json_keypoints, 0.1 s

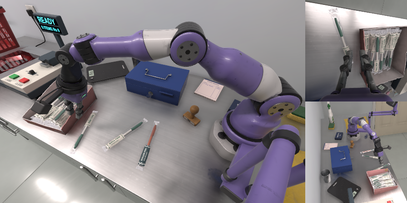R 427 306 83, 25 23 -94, 85 41 33, 16. Camera 55 340 409, 47 -52 -71, -74 -67 0
{"arm": {"points": [397.3, 277.9, 195.9, 411.8, 298.5, 77.2, 442.4, 313.4, 89.0]}}

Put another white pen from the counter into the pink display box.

{"arm": {"points": [393.9, 287.2, 167.2, 410.8, 304.8, 49.2, 428.0, 313.3, 54.7]}}
